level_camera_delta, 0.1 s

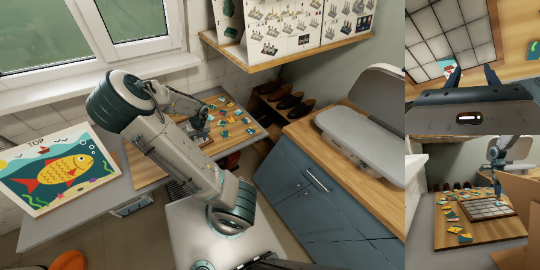R -21 637 459, 0 100 0, 95 0 30, 55. Camera 1538, 0 79 61, 100 0 0

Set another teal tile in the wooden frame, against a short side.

R565496521500529500500
